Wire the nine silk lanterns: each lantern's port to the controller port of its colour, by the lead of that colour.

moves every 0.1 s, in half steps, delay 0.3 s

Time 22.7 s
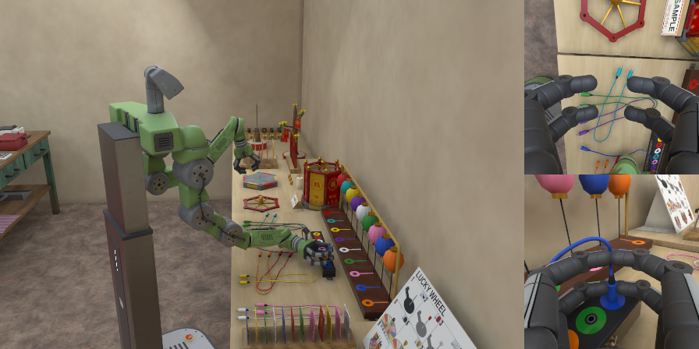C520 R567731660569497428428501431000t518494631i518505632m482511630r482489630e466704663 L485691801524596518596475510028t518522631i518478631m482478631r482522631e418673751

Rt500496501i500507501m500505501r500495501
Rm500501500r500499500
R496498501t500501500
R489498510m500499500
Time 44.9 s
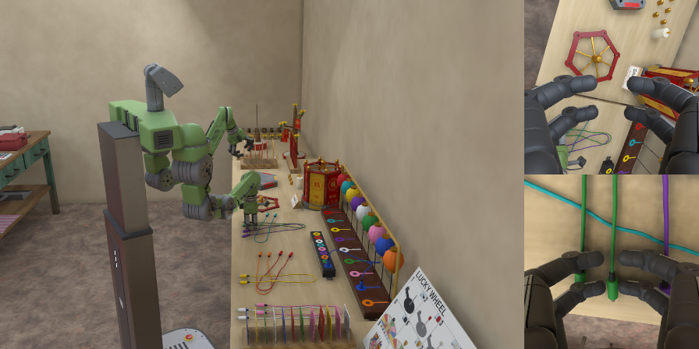C520 R486750767498599511513511401012t518486630i518513630m482514631r482486630e458689689 L478675829534586539580452536028t518522631i518478631m482478631r482522631e419674762

Rt500504500i500495500
Rt500504500i500496500
Rt500504500i500495500
Rt500504500i500495500
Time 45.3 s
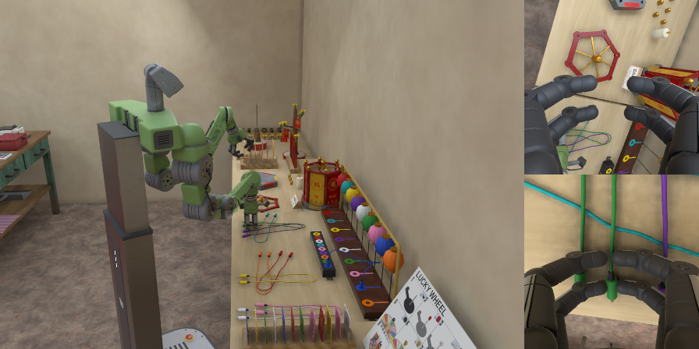C520 R486750767498599511513511401002t518490630i518507631m482512631r482487631e458689689 L478676829534586539580452536028t518522631i518478631m482478631r482522631e419674762

Rt500505499i500494499
Rt500501499i500498498
Rt500510492i500484488m500486492r500514493
Rt500519484i500472475m500474481r500526482
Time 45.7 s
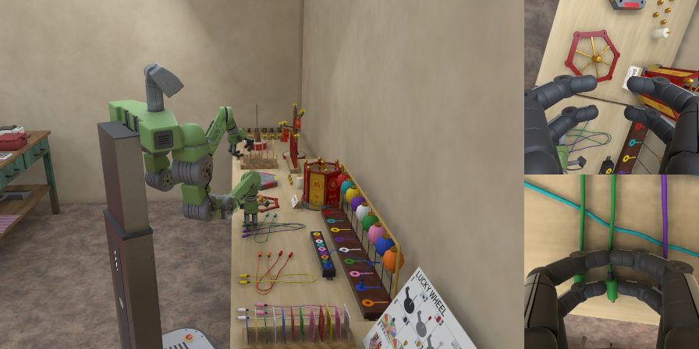C520 R486750767498599511513511401000t518492632i518505632m482513630r482487630e458689689 L478676829534586539580452536028t518522631i518478631m482478631r482522631e419674762

Rt500524478i500466464m500468472r500532472
hold
hold
hold
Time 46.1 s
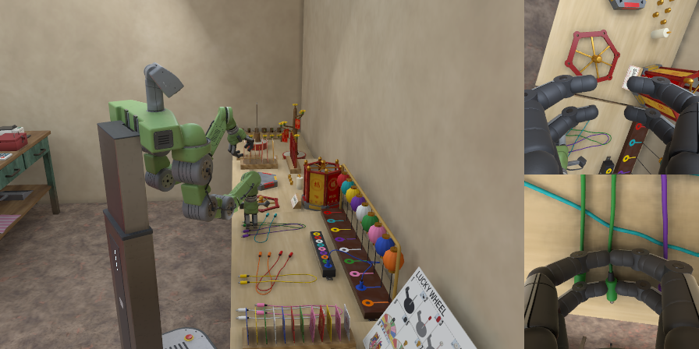C520 R486750767498599511513511401000t518493632i518505632m482511629r482488629e458689689 L478676829534586539580452536028t518522631i518478631m482478631r482522631e419674762

hold
hold
hold
hold
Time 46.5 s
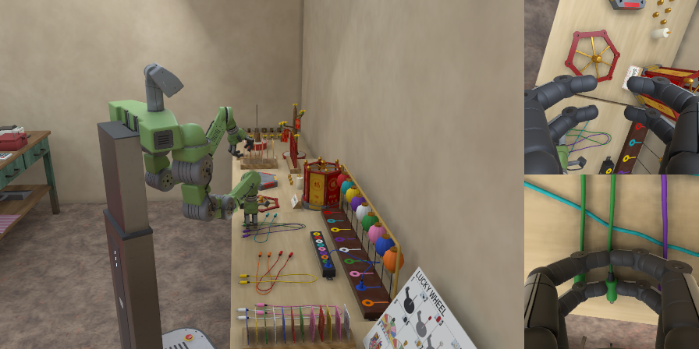C520 R486750767498599511513511401000t518493631i518505632m482511629r482488629e458689689 L478676829534586539580452536028t518522631i518478631m482478631r482522631e419674762

hold
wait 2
R499500496
R499494496
R499482498
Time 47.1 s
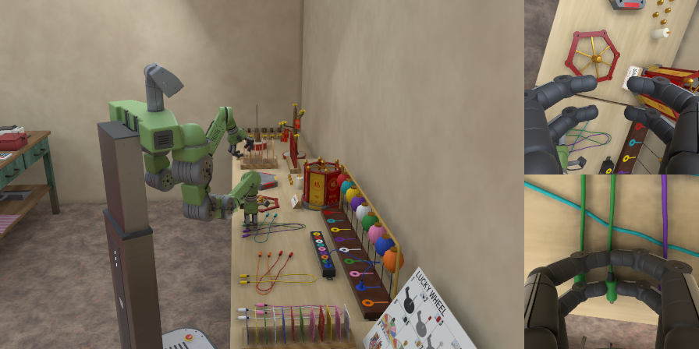C520 R486750767498599511513511401000t518493631i518505632m482511629r482488629e458689689 L478676829534586539580452536028t518522631i518478631m482478631r482522631e419674762

R500468500
R499454498 L499498496
R499444496
R499452498
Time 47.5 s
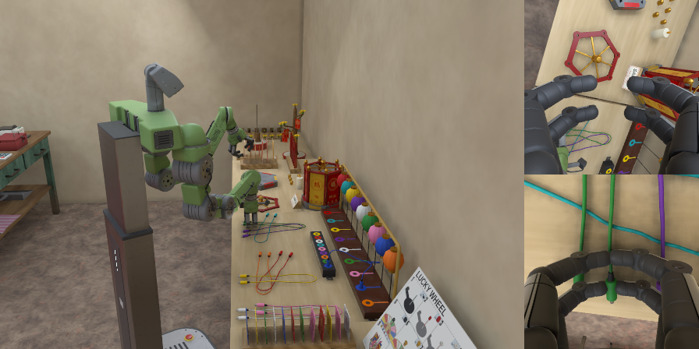C520 R486749767498599510513510401000t518493631i518505632m482511629r482488629e458689689 L478676829534586539580452536028t518522631i518478631m482478631r482522631e419674762

R499476498
R499492498
hold
hold
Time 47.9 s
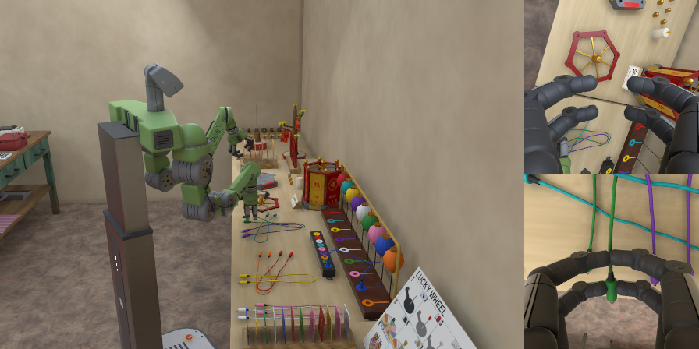C520 R486738767499599510513510401000t518493631i518505632m482511629r482488629e458686689 L478676829534586539580452536028t518522631i518478631m482478631r482522631e419674762

hold
hold
R497500497
hold
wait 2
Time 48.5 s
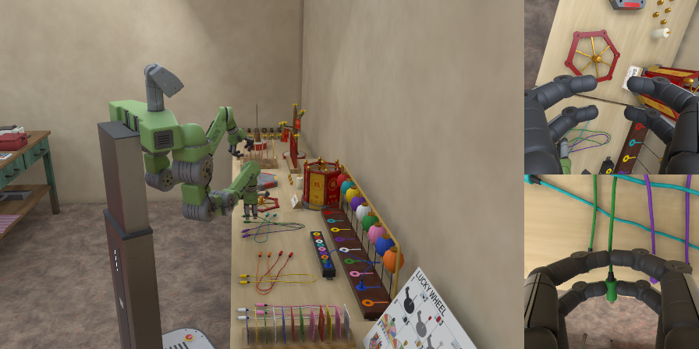C520 R486738767498599510513510401000t518493631i518505632m482511629r482488629e458685689 L478676829534586539580452536028t518522631i518478631m482478631r482522631e419674762

hold
hold
hold
hold
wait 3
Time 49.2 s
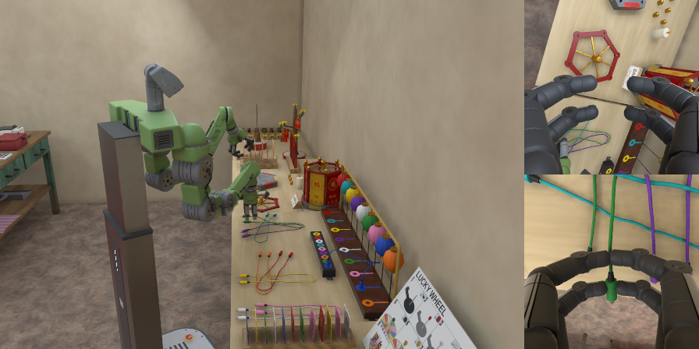C520 R486738767498599510513510401000t518493631i518505632m482511629r482488629e458685689 L478676829534586539580452536028t518522631i518478631m482478631r482522631e419674762

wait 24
R501472497501498497500
R501440497502498495500
R502408499503496490500
R504386501505494484500
R509362501507492477500
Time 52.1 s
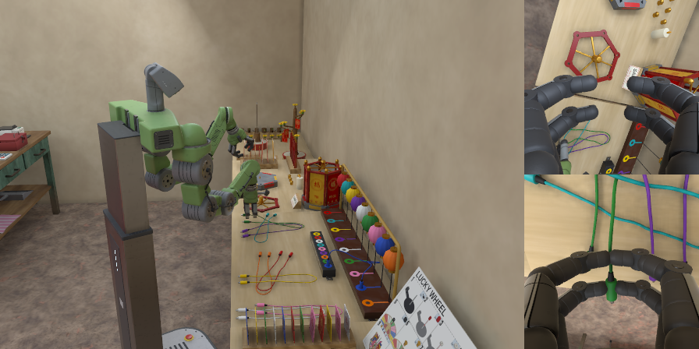C520 R486734767500599511514511402000t518493631i518505632m482511629r482488629e458685689 L478676829534586539580452536028t518522631i518478631m482478631r482522631e419674762

R513346502508490474500
R518336504509492471500
R520336504510494469500
R518338504511498471500
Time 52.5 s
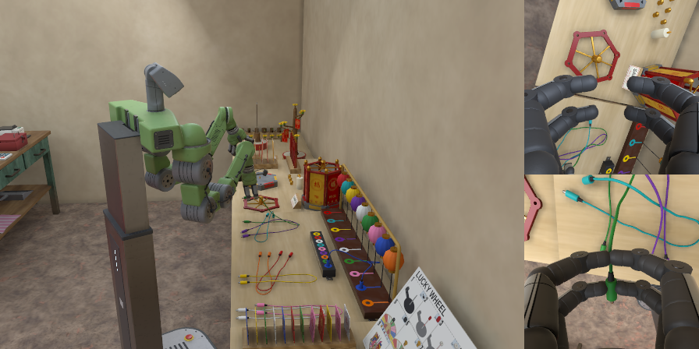C520 R488709768512598516520513403000t518493631i518505632m482511629r482488629e456677690 L478676829534586539580452536028t518522631i518478631m482478631r482522631e419674762

R518340504512500473500
R520340504514502472500
R520342504512504475500
R515356501512504479500
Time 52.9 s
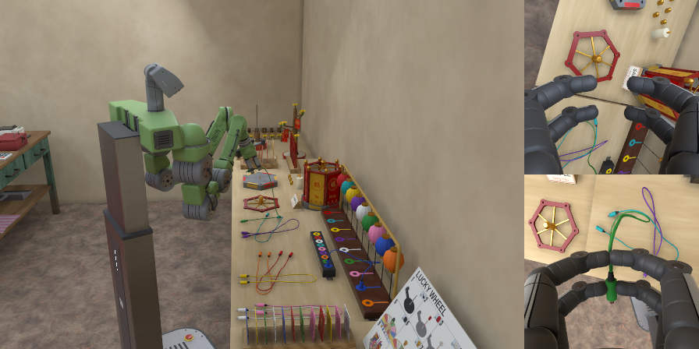C520 R493674769532592525527517405000t518493631i518505632m482511629r482488629e455662692 L478676829534586539580452536028t518522631i518478631m482478631r482522631e419674762

R511372501511504482500
R511398501508504487500
R508416499508504491500
R506426498506504492500
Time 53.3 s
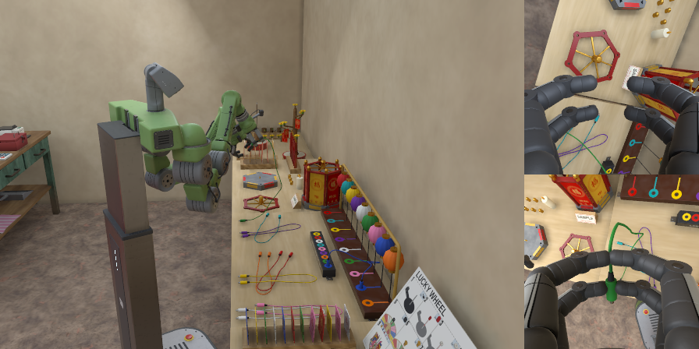C520 R498642771547582532527521406000t518493631i518505632m482511629r482488629e454645696 L478676829534586539580452536028t518522631i518478631m482478631r482522631e419674762

R504432499506504492500
R504434499506502494500
R501436497504502494500
R503434497504502494500
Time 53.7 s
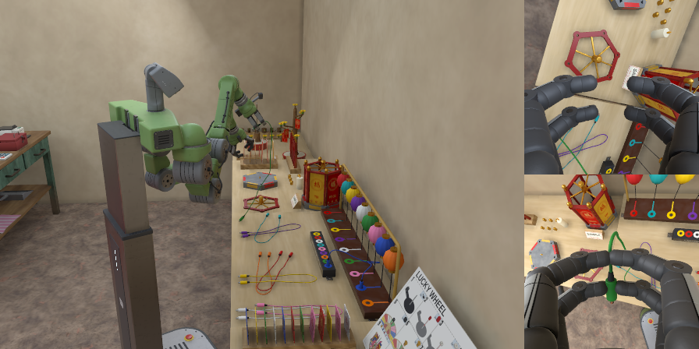C520 R500624772554578533526523406000t518493631i518505632m482511629r482488629e453633699 L478676829534586539580452536028t518522631i518478631m482478631r482522631e419674762

R503434497505502496500
R503432497505502496500
R501430496505502496500
R499430496503502497500
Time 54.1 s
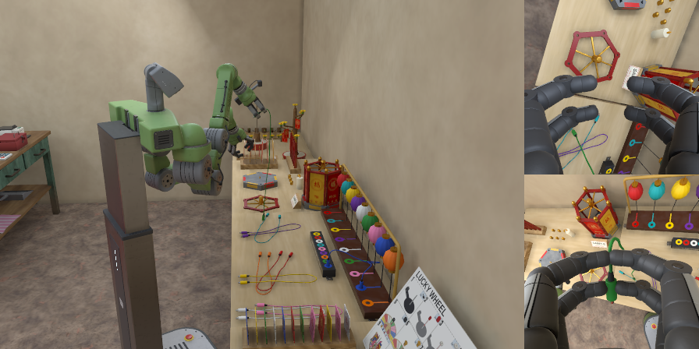C520 R500610772557574535525525406000t518493631i518505632m482511629r482488629e453623701 L478676829534586539580452536028t518522631i518478631m482478631r482522631e419674762

R499434496e503452516 Le501502502
R499444496
R501458496
R501478496
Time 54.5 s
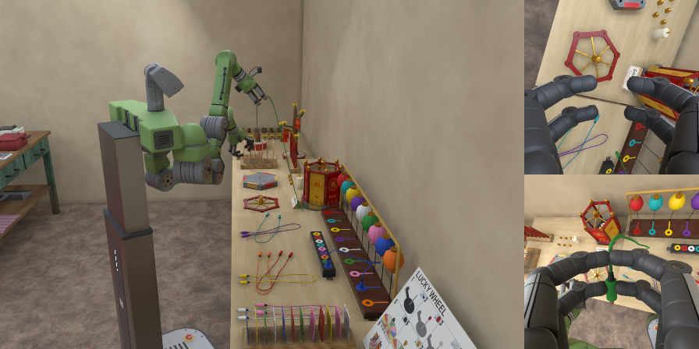C520 R501597772559573536524526407000t518493631i518505632m482511629r482488629e453611702 L478676829534586539580452536028t518522631i518478631m482478631r482522631e419674762

hold
R499498496
hold
R499498496502500499500
